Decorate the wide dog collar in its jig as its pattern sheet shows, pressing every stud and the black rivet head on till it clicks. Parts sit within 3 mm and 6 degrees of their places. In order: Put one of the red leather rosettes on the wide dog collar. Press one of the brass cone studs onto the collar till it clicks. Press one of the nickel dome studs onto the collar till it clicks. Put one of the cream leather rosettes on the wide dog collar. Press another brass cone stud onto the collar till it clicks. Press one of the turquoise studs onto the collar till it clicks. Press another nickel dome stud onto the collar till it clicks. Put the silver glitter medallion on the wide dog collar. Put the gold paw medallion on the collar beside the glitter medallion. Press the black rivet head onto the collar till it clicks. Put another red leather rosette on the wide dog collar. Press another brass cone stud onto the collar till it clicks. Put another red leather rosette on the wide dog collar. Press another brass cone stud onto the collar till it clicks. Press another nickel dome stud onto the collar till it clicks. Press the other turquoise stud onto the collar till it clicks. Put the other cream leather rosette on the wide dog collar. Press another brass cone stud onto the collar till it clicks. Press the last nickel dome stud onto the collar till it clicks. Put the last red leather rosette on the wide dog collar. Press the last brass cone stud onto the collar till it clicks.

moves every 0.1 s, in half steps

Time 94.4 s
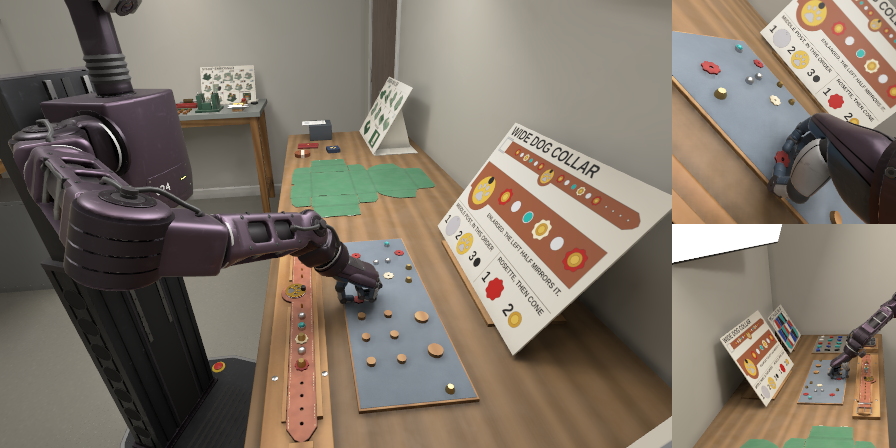C529 R511614380500600500597500524009t515524590i515553591m506536559r492534552l482533547e447544326

R498482502t500502499m500501498r500501499
R490470499498498500500
R478462496498494500500
R455462490500490500500
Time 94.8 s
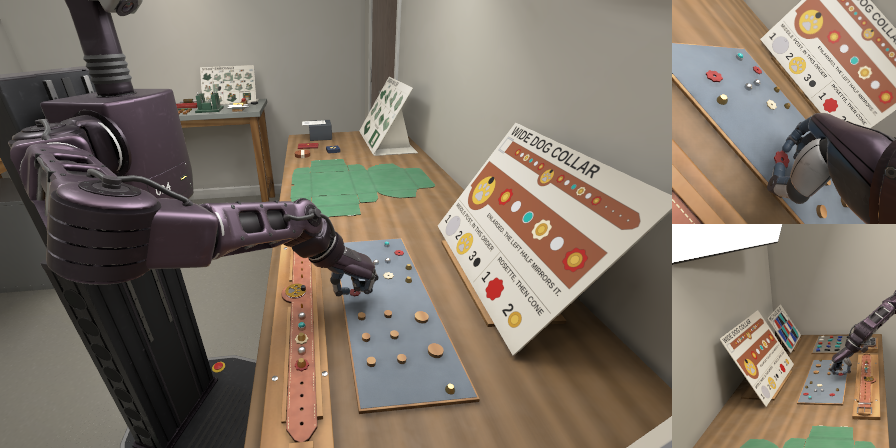C529 R508608379500600500596500526009t515524590i515553591m505537557r492535551l482533546e445541325

R437466487500484500500
R424478482500482500500e444480459
R422492482500480500500e442482461
R426506484500482502500e443494463
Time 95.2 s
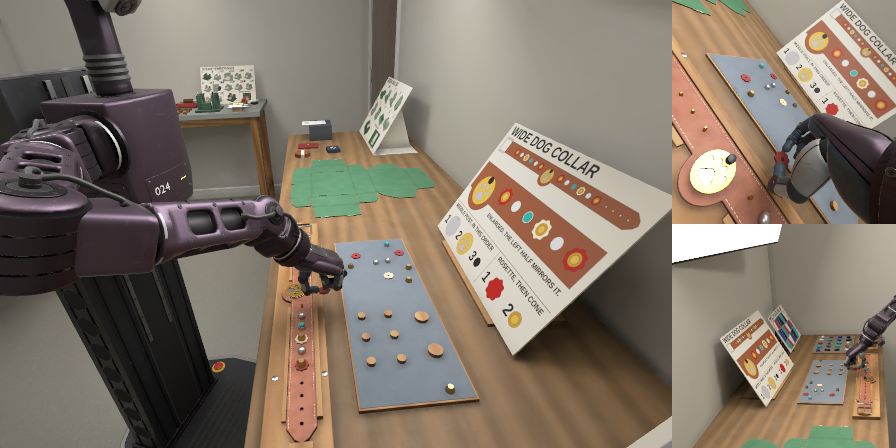C529 R493604375501600500592499538009t515524590i515553591m505537557r492535551l482533546e434537316

R437512487500484502500
R455516490500488502500
R471516494500492502500
R486512499
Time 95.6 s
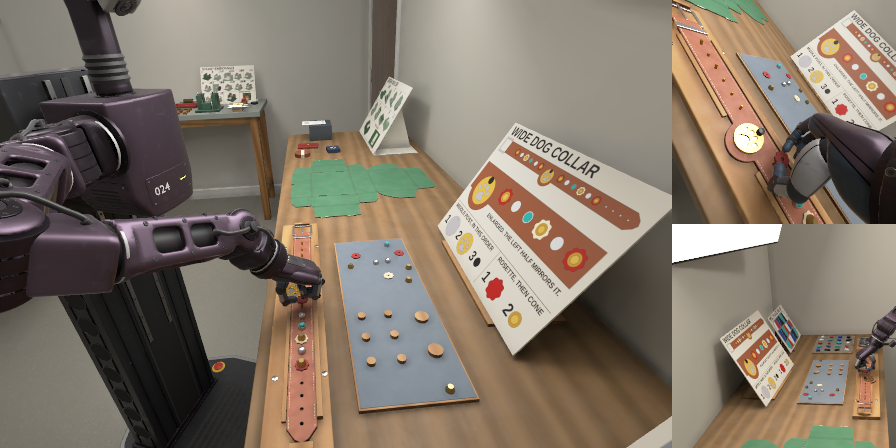C529 R484607373500600500589500545009t515524590i515553591m505537557r492535551l482533546e427538312

hold
hold
hold
R500502502500502500500
R502504502500504500500
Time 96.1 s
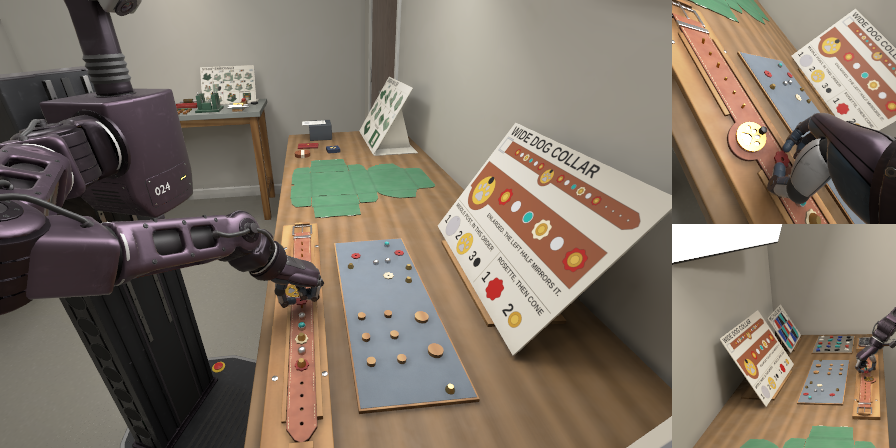C529 R484608373500600500590500544009t515524590i515553591m505537557r492535551l482533546e426539312

R502506504
R500506504
R498506502
R498504502
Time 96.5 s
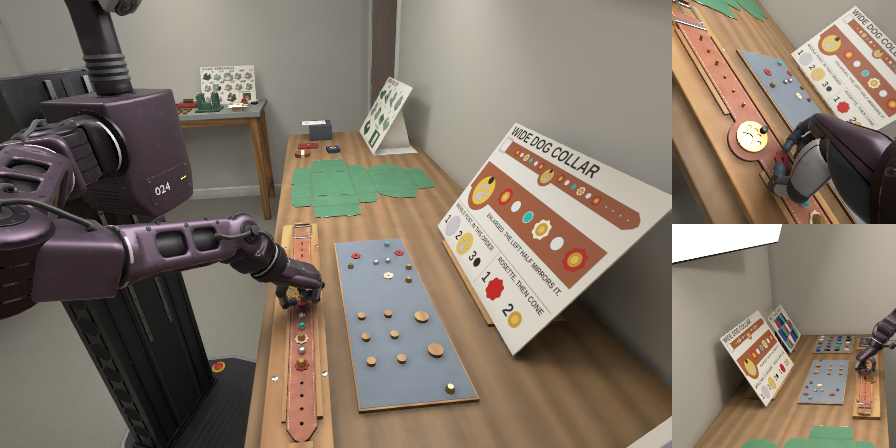C529 R484609373500600500590500544009t515524590i515554592m505537557r492535551l482533546e427540312

R498506502
R500508502
R500510500
R500510502
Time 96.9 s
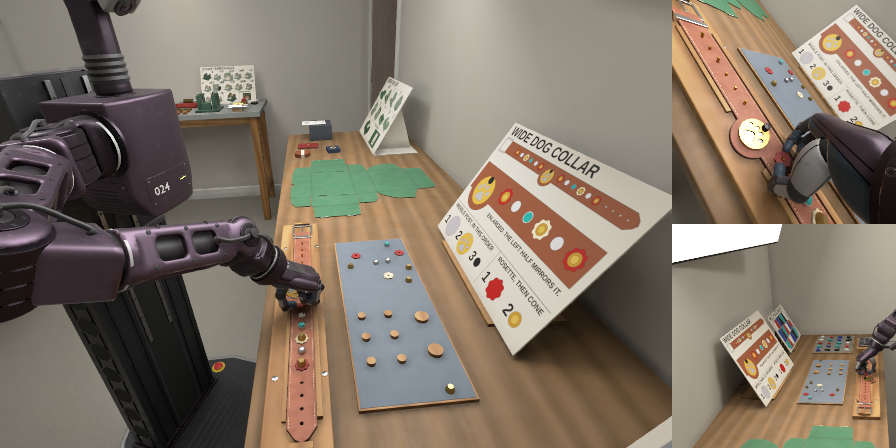C529 R484610373500600500590500544009t515524590i515554591m505537557r492535551l482533546e427540312

hold
hold
R500500502
hold
hold
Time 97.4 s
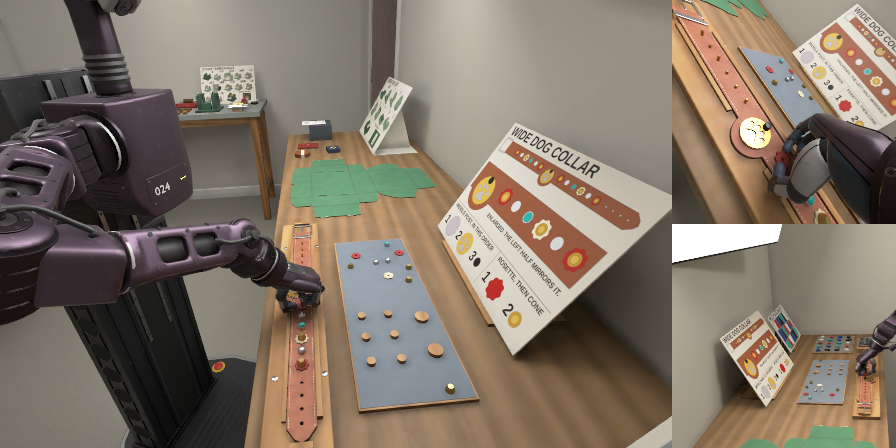C529 R484611373500600500590500544009t515524590i515553591m505537557r492535551l482533546e427541312

Rt500501500i500499500
R500498502t500501500i500499500
Rt500498500i500502500
R500494502t500496500i500504500
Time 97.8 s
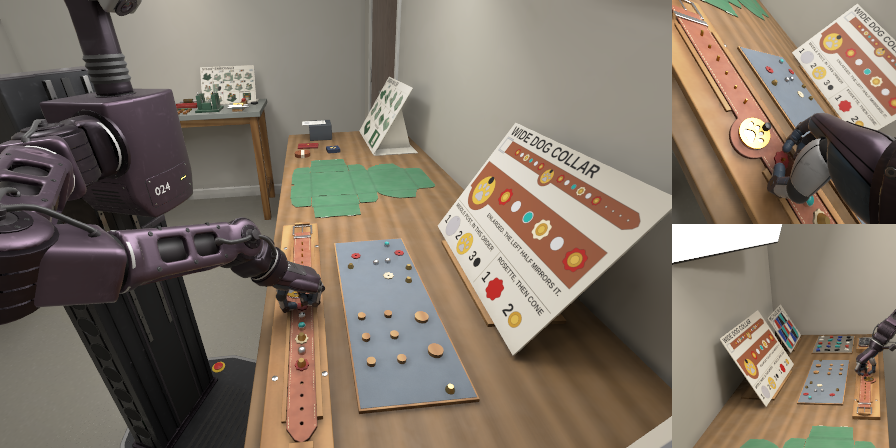C529 R484611373500600500590500544010t515523591i515554591m505537557r492535551l482533546e427541312

R498486502t500497500
R500476504t500504500i500498500m500499505r500499504l501500504
R507472511500502498500t500504499i500496499m500499504r500499503l501500503
R514474525500504500500t500504500i500497500m500500504r500499503l500500503
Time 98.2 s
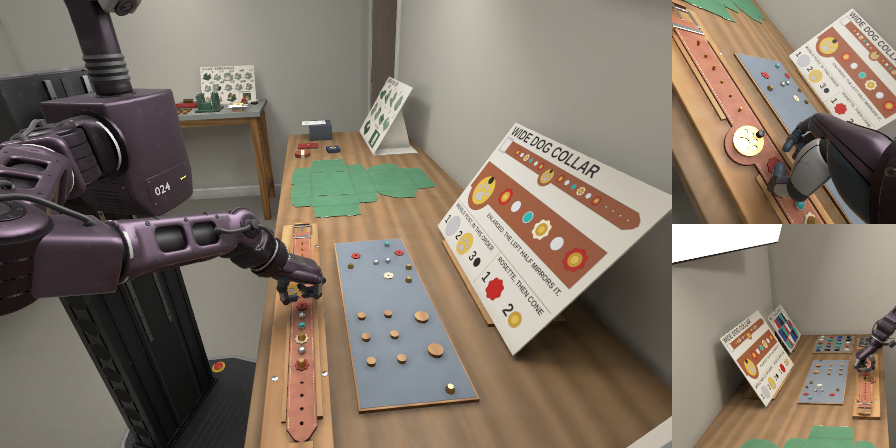C529 R485606374500600500590499543008t515524590i515553591m505536561r492534554l482533549e427539312

R526482544500506500500t500501499i500499499
R539492561498510500500t500501500i500500501r500500501e568498540
R548498574498512500500i500498500r500500499e581506553
R553500582500514500500i500500501r500501500e584510563
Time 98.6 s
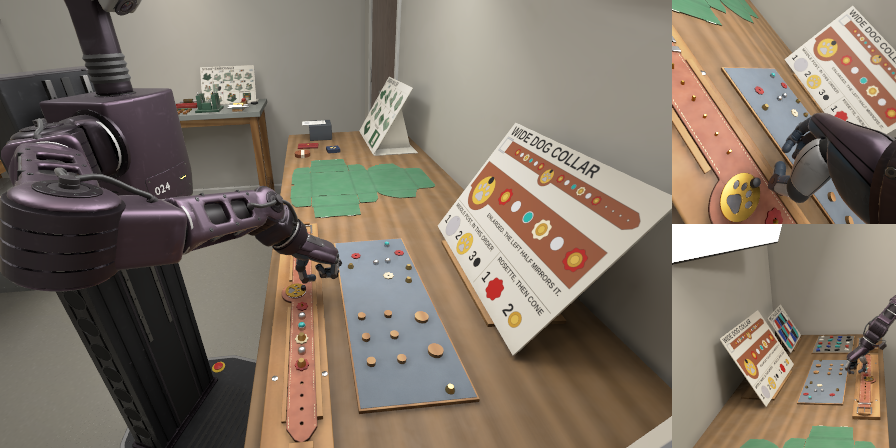C529 R494604387500600500593501536006t515526590i515552591m506537562r492534555l482533550e440538320

R553500582500514498500e578510568
R553500582500514498500r500500501
R546506574500512498500
R537518561500508500500
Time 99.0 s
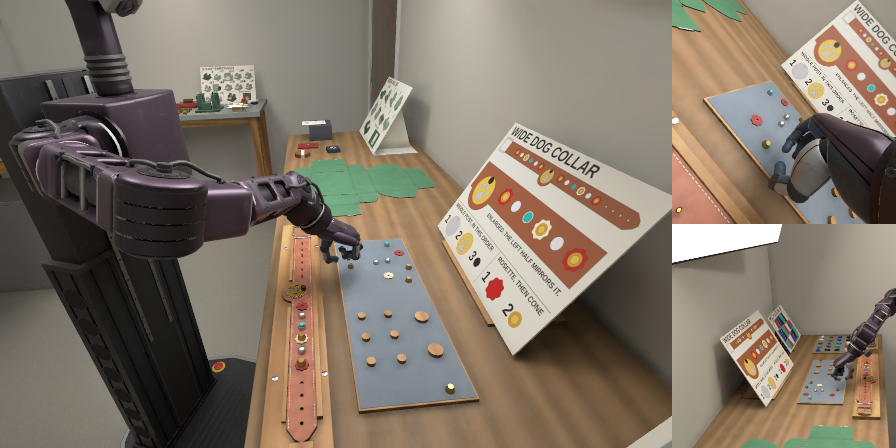C529 R504606402500600500596500528007t515526590i515553592m506537562r492534556l482533550e455541335

R526524542500506498500
R516524527500504498500
R507514513
hold
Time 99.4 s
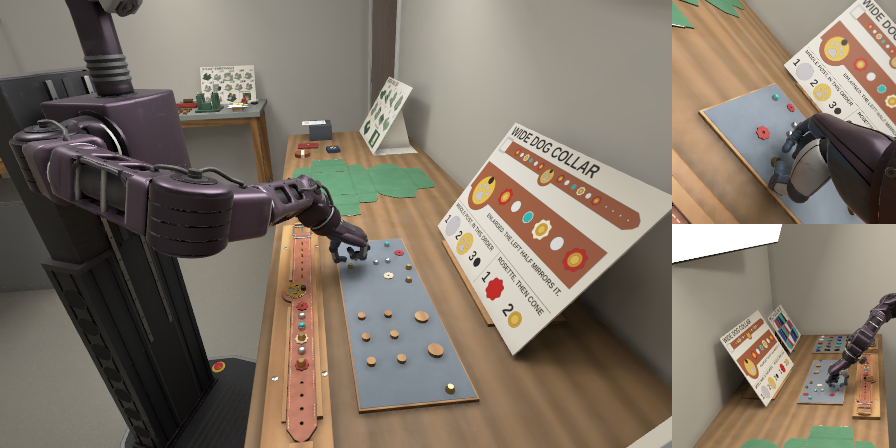C529 R508610407500600500597500525007t515526590i515553592m506537562r492534556l482533550e459545341

R498500502
hold
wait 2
R500506502
R502512502
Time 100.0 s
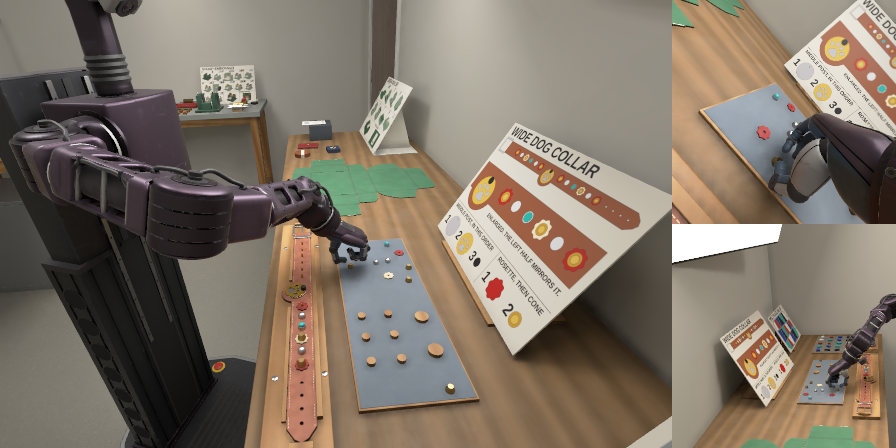C529 R508611407500600500597500525007t515526590i515553592m506537562r492534556l482533550e459546341

R502514502
R500514502
R498510504
R498506504t500504500i500495500
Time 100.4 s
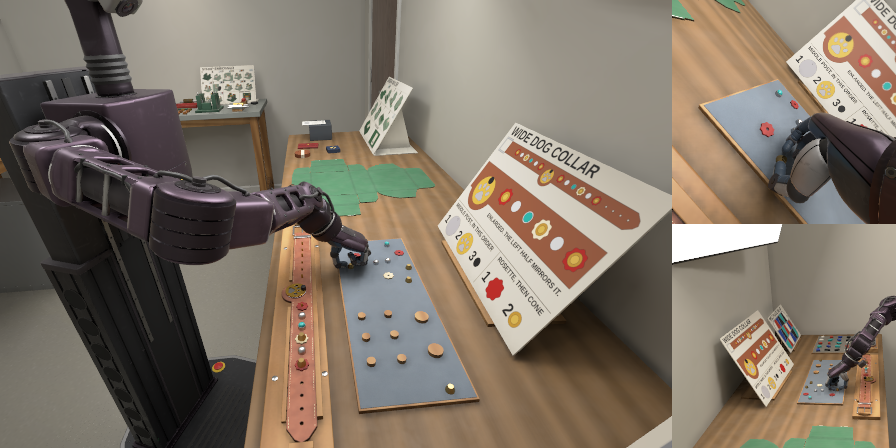C529 R508613407500600500597500525007t515526590i515553592m506537562r492534556l482533550e459548342

R498502502500498500500
Rt500504500i500495499
R500500502500498500500t500498500i500499499
R500500502t500501499i501497498m500500499r500500499l501500499
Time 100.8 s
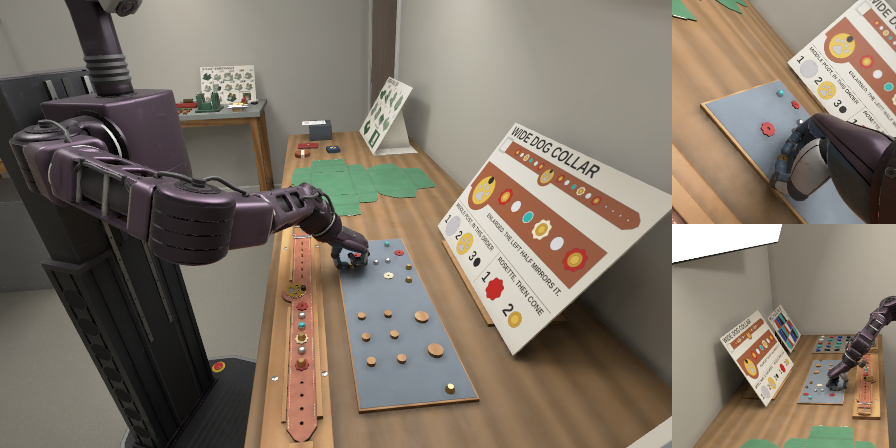C529 R508613407500600500596500527003t515527590i515549592m506537562r492534556l482533550e459548342

Rm500500497r500500497l501500498
hold
Ri500497499m500500497l500500498
R498498502r500501498
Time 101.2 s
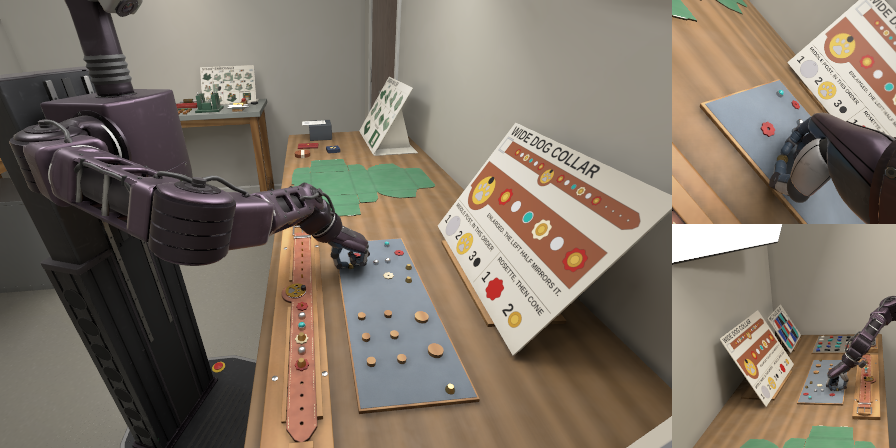C529 R508613407500600500596500527003t515527590i515549592m506537559r492534553l482533548e459548342

R498490502l500501498
R498480500e500480496
R491470493
R484466481
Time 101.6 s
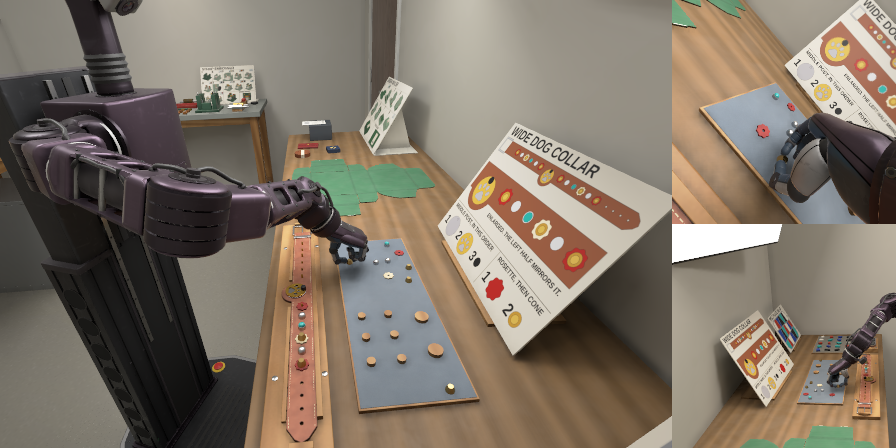C529 R507609406500600500596500527003t515527590i515549592m506537558r492535551l482534546e459545341

R471464460
R457468443
R450482430e446480434
R445494422500502500500e436486431
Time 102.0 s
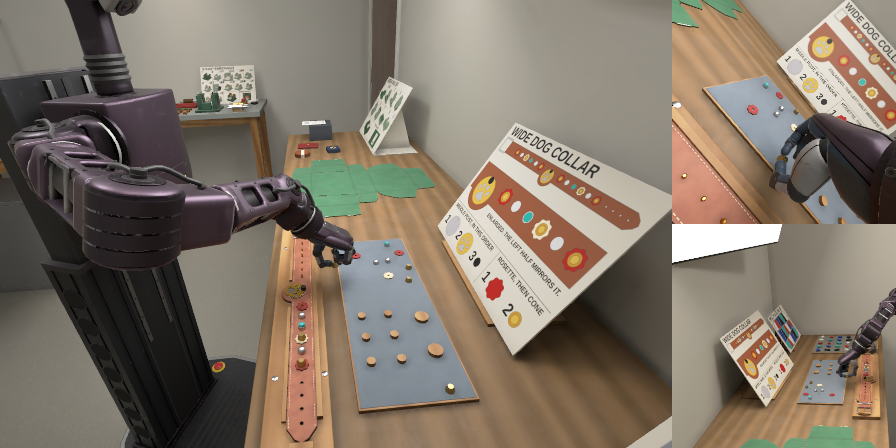C529 R498604393501600500596499526003t515527590i515549592m506537558r492535551l482534546e450541330

R443498421
R445500424
R450506432498502502500
R459512443
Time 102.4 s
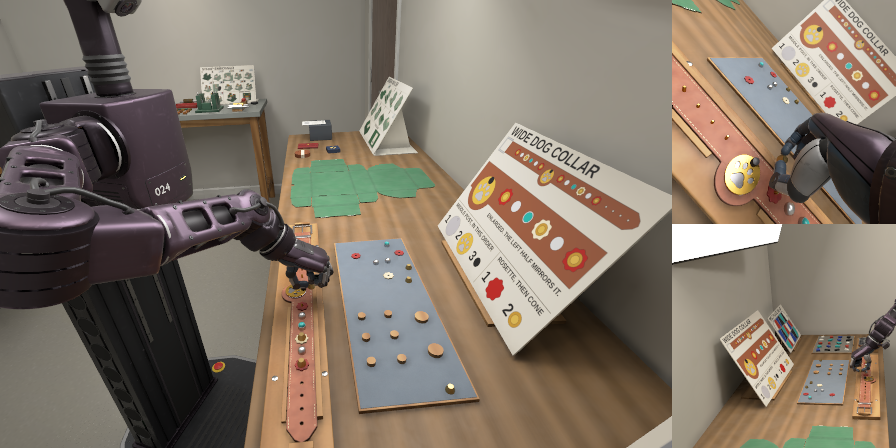C529 R488605378501600500597499525003t515527590i515549592m506537558r492535551l482534546e435540317

R471516460
R482516475
R491510491
hold
